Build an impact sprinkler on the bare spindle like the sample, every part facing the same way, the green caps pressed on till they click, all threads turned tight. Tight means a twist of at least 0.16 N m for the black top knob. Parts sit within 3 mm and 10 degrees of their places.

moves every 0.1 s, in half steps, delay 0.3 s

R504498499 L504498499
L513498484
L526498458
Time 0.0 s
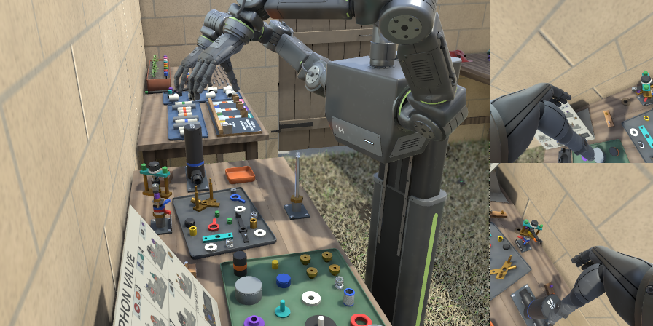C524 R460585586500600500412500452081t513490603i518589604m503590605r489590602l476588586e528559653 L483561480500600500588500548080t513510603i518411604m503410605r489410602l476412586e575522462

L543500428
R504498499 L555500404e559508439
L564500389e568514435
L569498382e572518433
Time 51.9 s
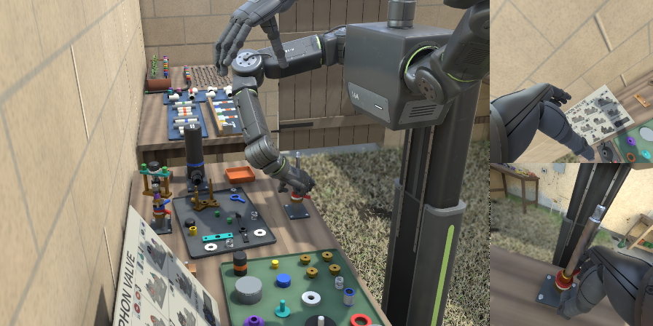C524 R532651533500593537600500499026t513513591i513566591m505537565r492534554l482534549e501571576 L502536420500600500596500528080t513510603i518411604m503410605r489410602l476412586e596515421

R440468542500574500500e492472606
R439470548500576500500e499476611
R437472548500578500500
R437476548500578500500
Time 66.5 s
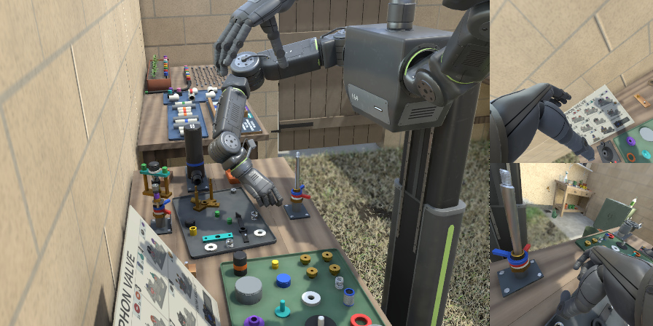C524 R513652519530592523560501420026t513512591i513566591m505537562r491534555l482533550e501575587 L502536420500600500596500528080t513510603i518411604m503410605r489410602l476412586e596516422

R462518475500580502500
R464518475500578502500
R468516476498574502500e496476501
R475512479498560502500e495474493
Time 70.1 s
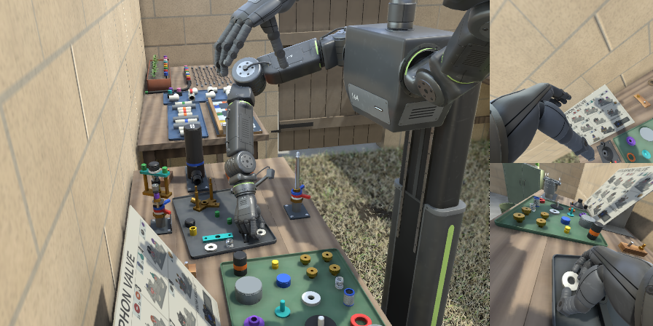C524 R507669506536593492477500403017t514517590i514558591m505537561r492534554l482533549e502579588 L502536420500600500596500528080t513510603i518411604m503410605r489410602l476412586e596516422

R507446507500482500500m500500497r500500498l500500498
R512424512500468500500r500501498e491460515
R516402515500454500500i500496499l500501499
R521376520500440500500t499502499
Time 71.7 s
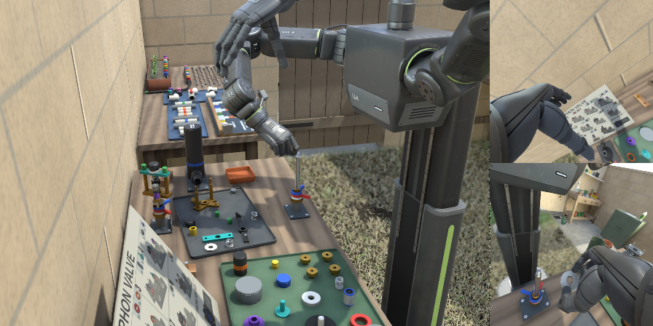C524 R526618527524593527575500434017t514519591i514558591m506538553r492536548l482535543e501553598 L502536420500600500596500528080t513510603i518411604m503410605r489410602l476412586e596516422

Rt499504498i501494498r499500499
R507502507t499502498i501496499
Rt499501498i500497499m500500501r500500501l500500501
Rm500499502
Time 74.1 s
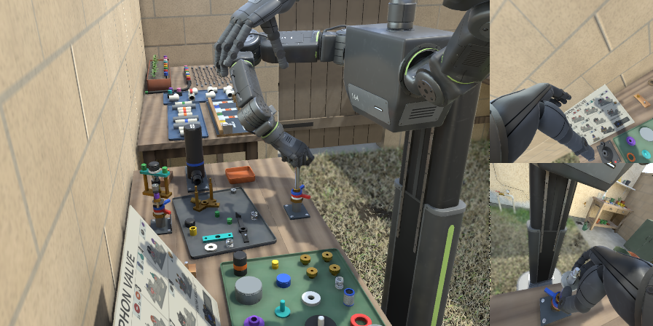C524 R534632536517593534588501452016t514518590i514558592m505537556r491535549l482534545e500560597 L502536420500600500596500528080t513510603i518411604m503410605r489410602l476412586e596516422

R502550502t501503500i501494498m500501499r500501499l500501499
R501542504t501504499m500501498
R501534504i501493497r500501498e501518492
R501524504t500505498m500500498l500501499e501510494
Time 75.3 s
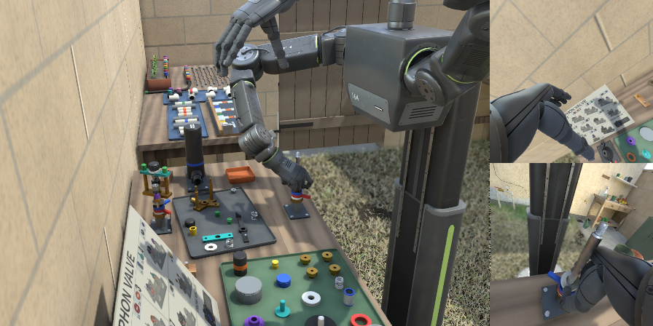C524 R534649537517593533588501452016t514519591i514558591m505538553r491536547l482535543e501570593 L502536420500600500596500528080t513510603i518411604m503410605r489410602l476412586e596516421

Rt500501500i500498500
Rt500499500i500501500
Rt500498500i500501500
Rt500497500i500502500
Rt500497500i500503500
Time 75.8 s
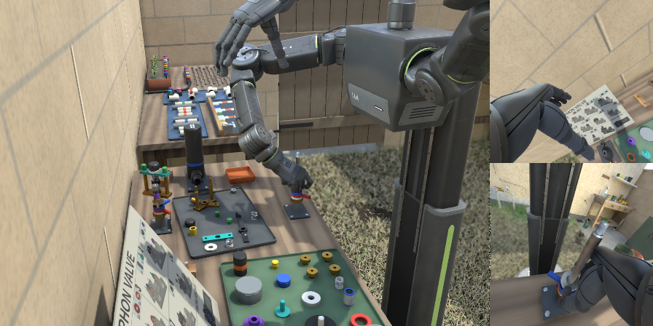C524 R534649537517593533588501452016t514519591i514558592m505538553r491536547l482535543e501570593 L502536420500600500596500528080t513510603i518411604m503410605r489410602l476412586e596516421

Rt499495500i499506500m500500501r500499501l500499501
Rm500499505r500499504
Rt500498500m500500505r500499503l500499502
Rm500500505r500498503l501499505
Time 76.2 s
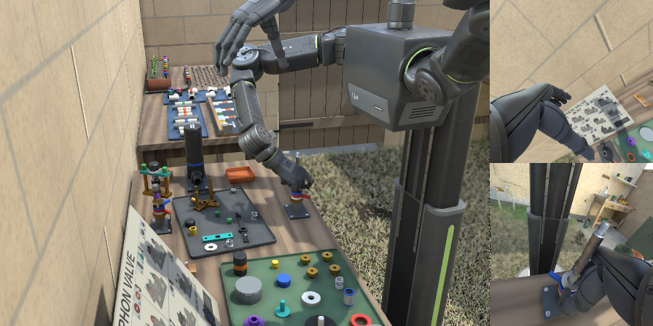C524 R534649537517593533588501452021t514516591i514561592m505538553r491536547l482535543e501570593 L502536420500600500596500528080t513510603i518411604m503410605r489410602l476412586e596516421

R502496502m500500505r500499504l501499504
R500488502
R494478499498498500500r500501503l500500501
R475472494m500500501r500500502l500500501
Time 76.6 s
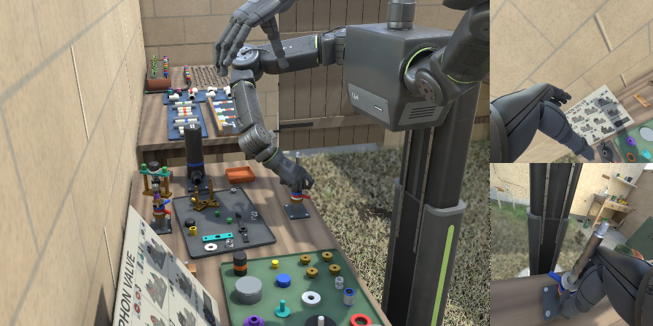C524 R534649537517593533588501452026t513513591i513566592m505537559r492534551l482534547e501570593 L502536420500600500596500528080t513510603i518411604m503410605r489410602l476412586e596516421

R452472486l500500501
R430476480e497494481
R417484476500504498500e498498477
R415502475500518500500e499506482
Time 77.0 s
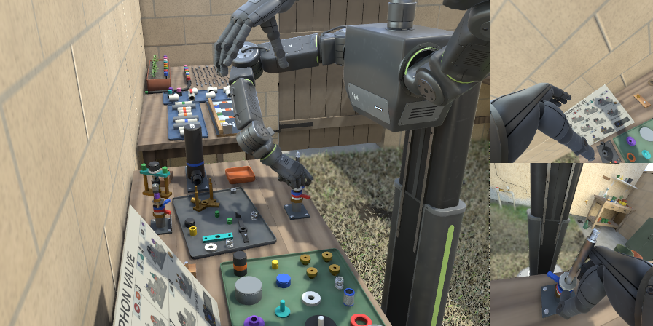C524 R532646536517593533588501453026t513513591i513566592m505537562r492534555l482533549e501569594 L502536420500600500596500528080t513510603i518411604m503410605r489410602l476412586e596516421

R417522478500534500500e502520490
R416540480500548500500l500499501e505532497
R414548479500554500500
R418546480500554502500
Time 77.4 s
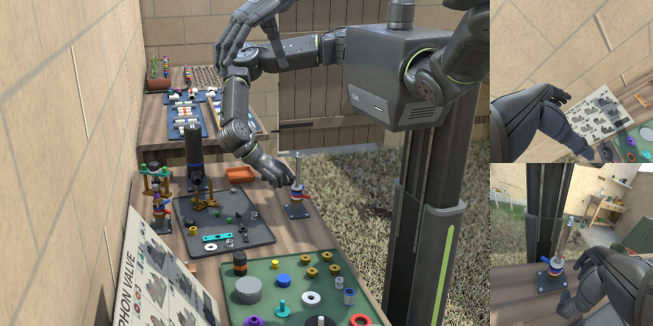C524 R519644532519593532586500449026t513513591i513566592m505537562r492534555l482533549e500569591 L502536420500600500596500528080t513510603i518411604m503410605r489410602l476412586e596516422

R428544482500550502500
R442536486500542502500
R453530490500534502500
R470518495500522502500
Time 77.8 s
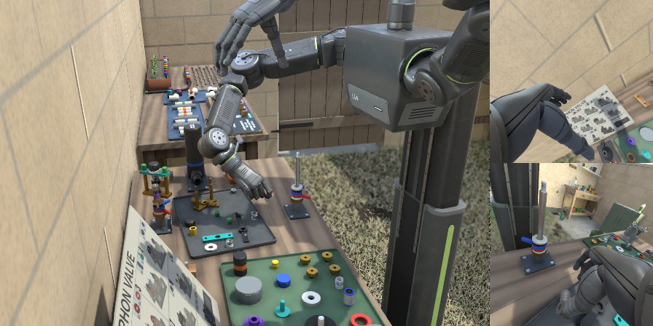C524 R506651528528592526568500427026t513513591i513566592m505537562r492534555l482532550e501574591 L502536420500600500596500528080t513510603i518411604m503410605r489410602l476412586e596516422

hold
hold
R500500502
hold
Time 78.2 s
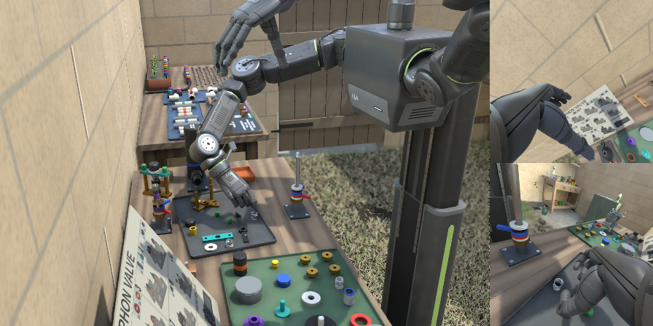C524 R498656526532593520553500415026t513513591i513566592m505537562r492534555l482532550e502579590 L502536420500600500596500528080t513510603i518411604m503410605r489410602l476412586e596516422

hold
R515514505500502500500t500505500i500495500
R529528509e503508505
R534544512
R531548511i500498500
R519548507
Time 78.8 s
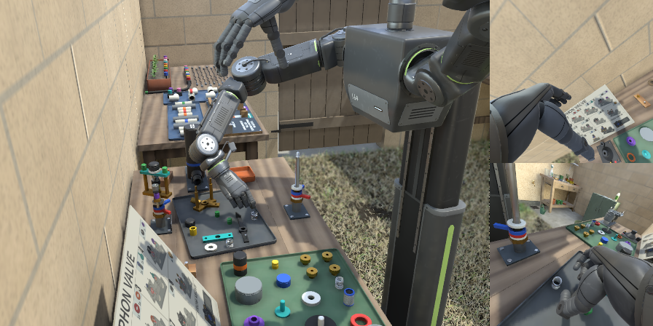C524 R498656526532593520553500415024t513514591i513565592m505537562r492534555l482532550e502579590 L502536420500600500596500528080t513510603i518411604m503410605r489410602l476412586e596516422

R510538504t500499499i500497499l501500499
R504524503t501500500i500500499l501500500
R502512502t500501500
Rt500501500i500501500
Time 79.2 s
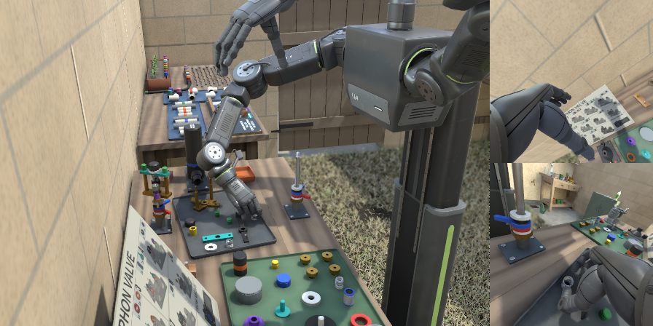C524 R503665527532593520552500415018t513518591i514560592m505537562r492534555l482532550e504584590 L502536420500600500596500528080t513510603i518411604m503410605r489410602l476412586e596516422

hold
hold
Rt500503500i500498501
Rt501505500i501496500
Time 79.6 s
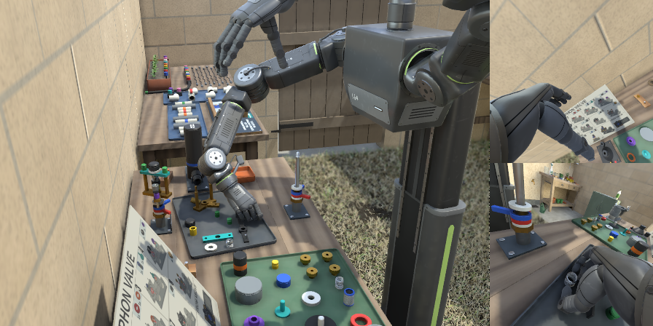C524 R503667527532593520552500415017t514519590i514560591m505537562r492534555l483532550e504585590 L502536420500600500596500528080t513510603i518411604m503410605r489410602l476412586e596516422

Ri501495500
Ri500495500
Rt500502500i500495500
Ri500495500
Rt500502500i501495500
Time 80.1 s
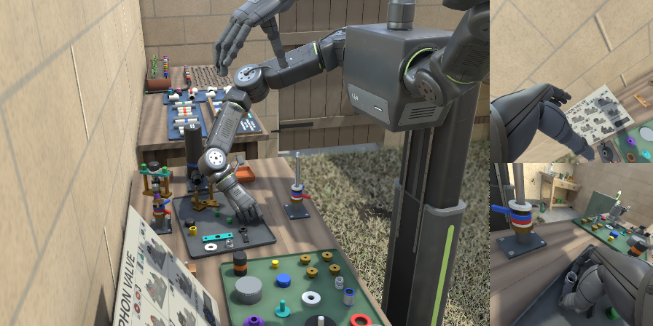C524 R503667527532593520552500415011t514523590i515556591m505537562r492534555l483532550e504585590 L502536420500600500596500528080t513510603i518411604m503410605r489410602l476412586e596516422

Rt500500499i500499499
Rt500503498i500497498m500500499r500500498l500501499
Rt501506497i501495497m500500497l500500498
R502498502r500500497
R504490503t500506498i501493497m500500497l501500498
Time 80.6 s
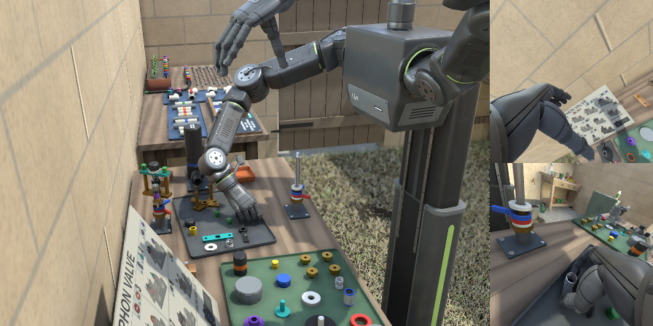C524 R503667527532593520552500415008t514523591i515552592m506537562r492534555l483532550e504585590 L502536420500600500596500528080t513510603i518411604m503410605r489410602l476412586e596516422

R504480503t500506498m500500497r500500498l501500498
R506464503r500500498
R510448504m500500497r500500498l500500498
R515426507e487446528
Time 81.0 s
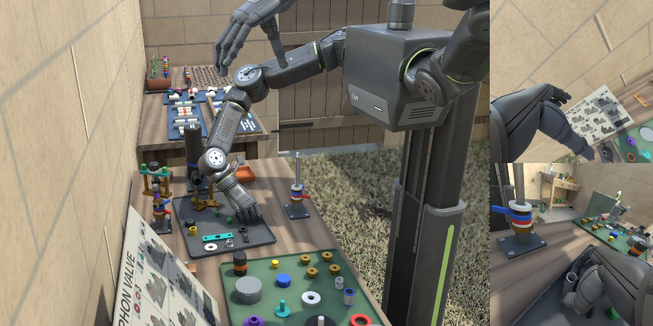C524 R503667527532593520552500415007t515525590i515552591m506537559r492533553l482533548e504585590 L502536420500600500596500528080t513510603i518411604m503410605r489410602l476412586e596516422

R521404508m500500498r500500498l500500498
R529380511m500500498r500500498
R538362513e494410550
R552354517
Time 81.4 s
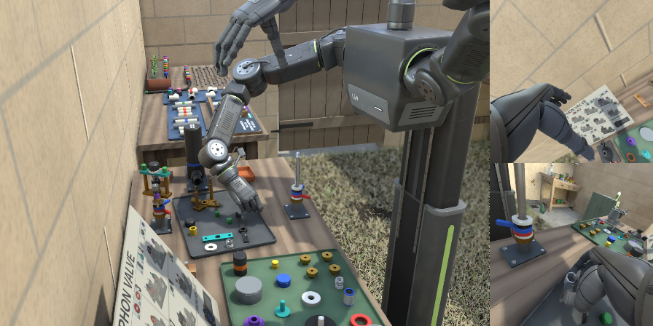C524 R504660528532593520552500415007t515525590i515552592m506537555r492533551l483533546e503580594 L502536420500600500596500528080t513510603i518411604m503410605r489410602l476412586e596516422

R566356519m500501499r500501499l500501499
R583376524
R593402528e516434551
R596430531
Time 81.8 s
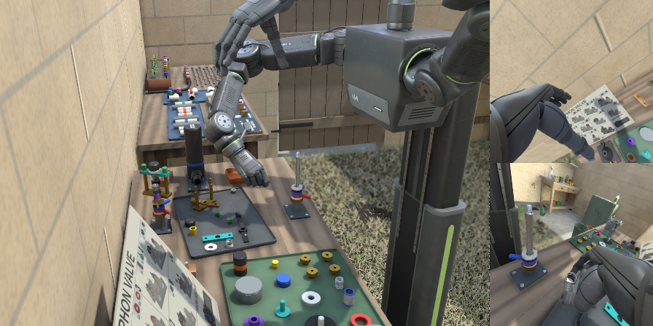C524 R509639529531593519552500415007t515525590i515552592m506537554r492533549l482533544e501565602 L502536420500600500596500528080t513510603i518411604m503410605r489410602l476412586e596516422

R591452528r499501499l500501499
R577472523
R560484518
R538494513
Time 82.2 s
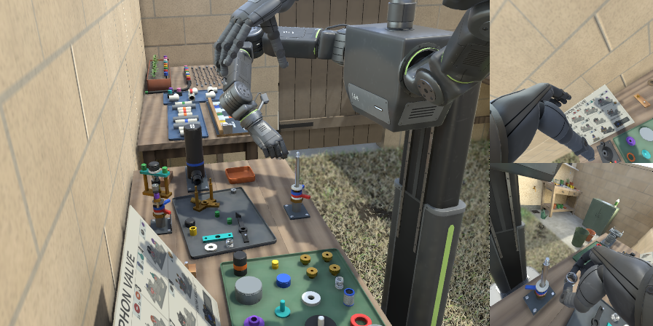C524 R523622533531593519552500415007t515525590i515552592m506538553r492534548l482534544e504554611 L502536420500600500596500528080t513510603i518411604m503410605r489410602l476412586e596516421

Rr500501500
hold
hold
hold
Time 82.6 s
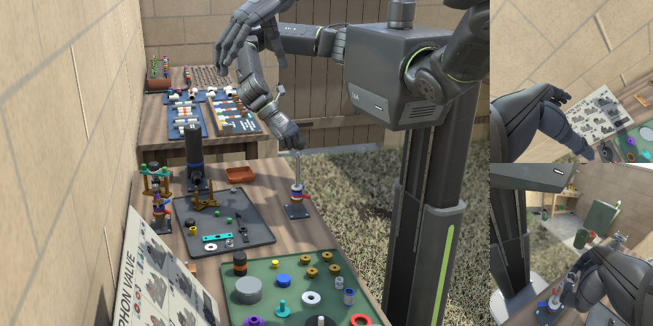C524 R534618536532593520552500415007t515525590i515552592m506538553r491535547l482535543e506551615 L502536420500600500596500528080t513510603i518411604m503410605r489410602l476412586e596516421

R504502503
R504506503498498498500
R504510503
R502510502
R502512502498500500500
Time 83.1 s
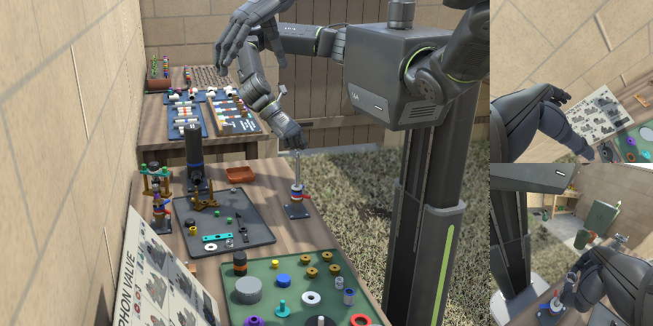C524 R534618536532593520552500415007t515525590i515552592m506538553r491536547l482535543e506551615 L502536420500600500596500528080t513510603i518411604m503410605r489410602l476412586e596516421

R502512500
R502514500
R502516502
R502518502
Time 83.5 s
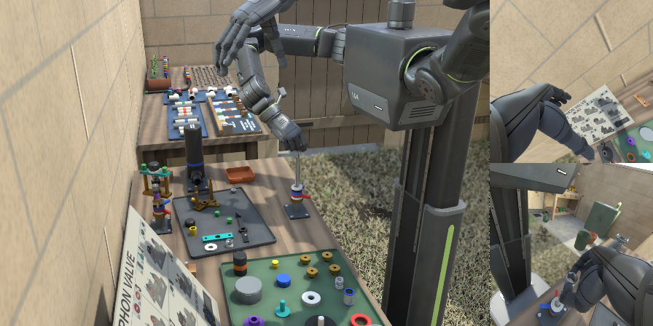C524 R535620536533592519553499415007t515525590i515552592m506538553r491536547l482535543e505553615 L502536420500600500596500528080t513510603i518411604m503410605r489410602l476412586e596516421

R502522502e497508493
R502528502e496508489
R502532502
R502538500
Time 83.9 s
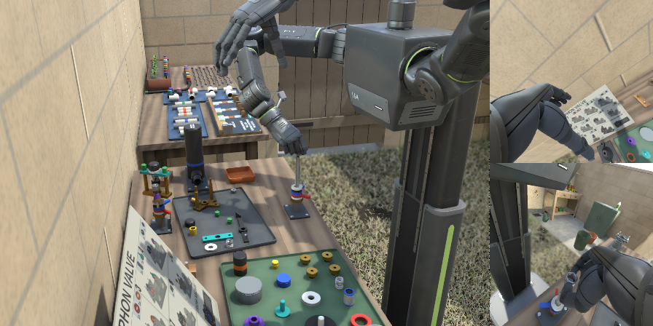C524 R534623536533592519553498415007t515525590i515552592m506538553r491536547l482535543e505555615 L502536420500600500596500528080t513510603i518411604m503410605r489410602l476412586e596516421

R502546500
R504556503
R504562503
R502562502
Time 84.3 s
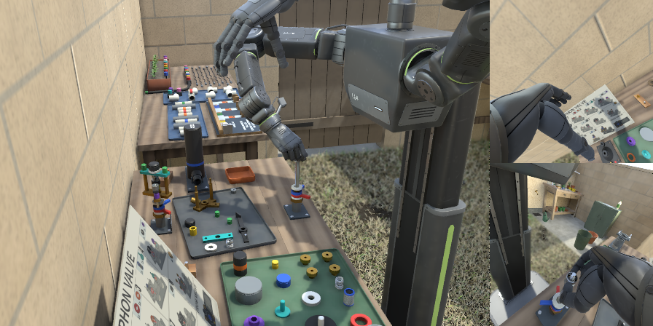C524 R534628536533592519553498415007t515525590i515552592m506538553r491536547l482535543e505556613 L502536420500600500596500528080t513510603i518411604m503410605r489410602l476412586e596516422

R502556502
R502548502e496522485
R502542502e497520483
R502534502e498518487
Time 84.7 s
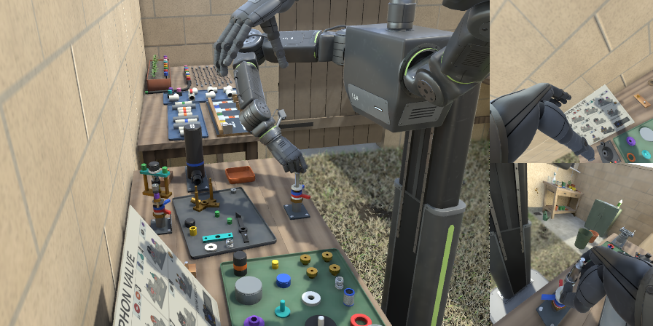C524 R535637536533592519553498415007t515525590i515552592m506538553r491536547l482535543e504562611 L502536420500600500596500528080t513510603i518411604m503410605r489410602l476412586e596516422

R502526502
hold
hold
R502502500
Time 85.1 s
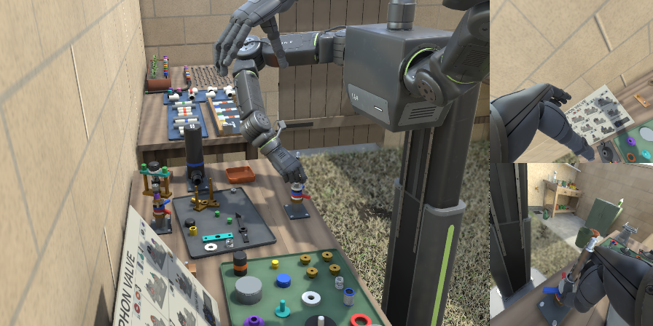C524 R535645536533592519553498415007t515525590i515552592m506538553r491536547l482535543e503566609 L502536420500600500596500528080t513510603i518411604m503410605r489410602l476412586e596516422

hold
hold
hold
Rt500503499i501496498
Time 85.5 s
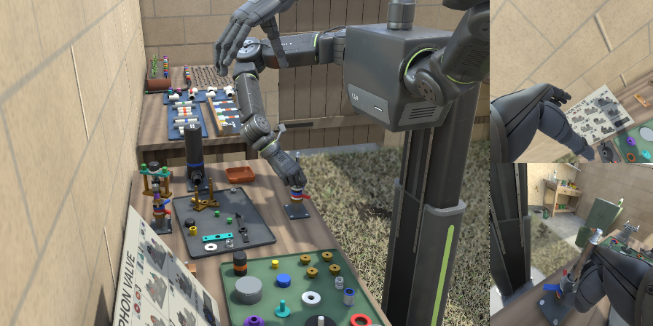C524 R535647536533593519553498415007t515525590i515552592m506538553r491536547l482535543e504568609 L502536420500600500596500528080t513510603i518411604m503410605r489410602l476412586e596516422

Rt499500500i500499500
Rt500499500i500501500
Rt500498500i500502500
Rt500497500i500502500
Rt500497500i500503500
Rt499495500i499506500m500499503r500500501l500500502
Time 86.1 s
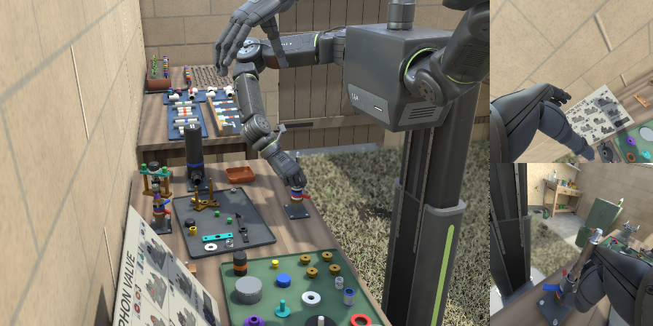C524 R535647536533593519553498415008t514524590i515553592m506538553r491536547l482535543e504568609 L502536420500600500596500528080t513510603i518411604m503410605r489410602l476412586e596516422

Rt499497500m500500505r500499505l500499502
Rm500500505l500498505
Rm500500505r500499503l500499503
R502494502m500499504r500500502
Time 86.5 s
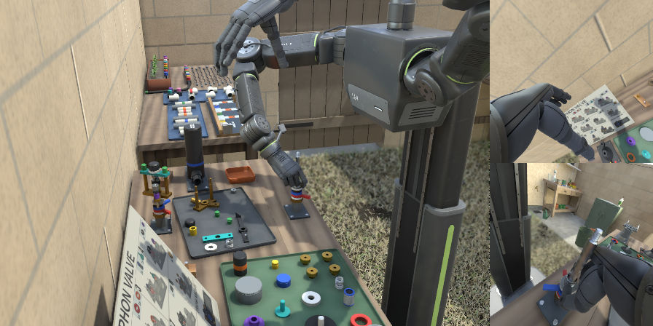C524 R535647536533593519553498415015t514519590i514558592m506537554r491535548l482535544e504568609 L502536420500600500596500528080t513510603i518411604m503410605r489410602l476412586e596516422

R500486502502500502500m500499504r500500502l501500501
R492478501504500503500l501500501
R478474500r500500502
R464476500l500500501
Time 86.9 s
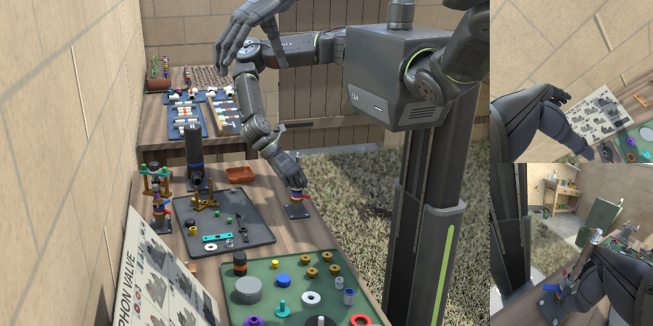C524 R535647536533593519553498415017t514519590i514560592m506537560r492534552l481533547e504568609 L502536420500600500596500528080t513510603i518411604m503410605r489410602l476412586e596516422

R453482500l500500501
R457488501l500500501
Rr500499501l500500501
hold
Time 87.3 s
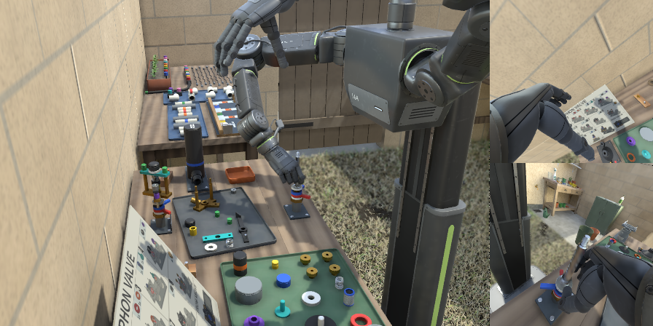C524 R531643536532593520553500415017t514519590i514560592m506536562r492534554l482533548e503565609 L502536420500600500596500528080t513510603i518411604m503410605r489410602l476412586e596516422

R498498502
hold
hold
hold
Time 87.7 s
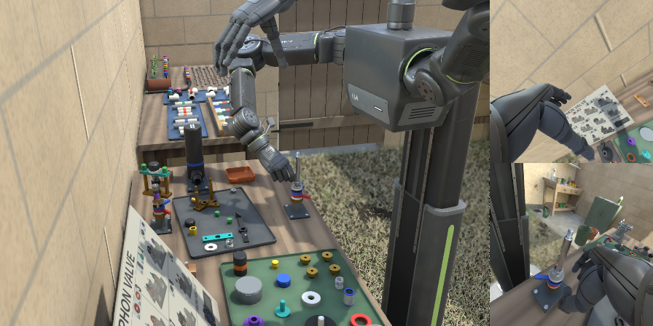C524 R526642536532593520553500415017t514519590i514560592m506536562r492534555l482533549e504565610 L502536420500600500596500528080t513510603i518411604m503410605r489410602l476412586e596516422

Rt500498503i499503504
Rt501491510i499512511
Rt500480513i499522512
Rt501476510i500522508
Rt499481504i500516501
hold
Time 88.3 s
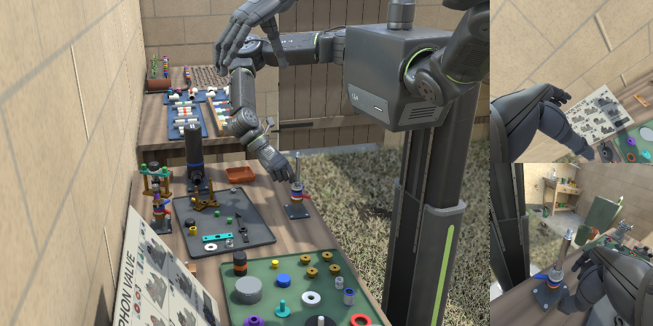C524 R526642536532593520553500415032t514510600i512573603m506536562r492534556l482533549e504565610 L502536420500600500596500528080t513510603i518411604m503410605r489410602l476412586e596516422

Rt498495499i500503499
Rt499498499
hold
hold
Re505518509
